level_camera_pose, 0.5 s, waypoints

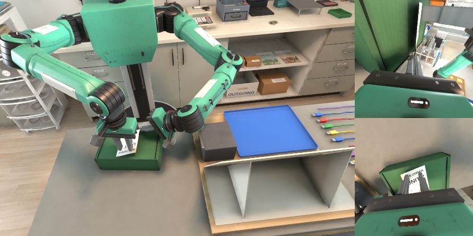R -202 551 422, 0 100 1, -99 0 11, 25. L -164 565 517, -88 42 24, -40 -91 12, 0. Base. Camera 659, -4 71 70, 100 5 0
R449638355500600501401500511025 L459641379412542524460409512000 B500500500

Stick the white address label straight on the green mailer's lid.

R450645355500600501401500511025 L459641379413542525460409512000
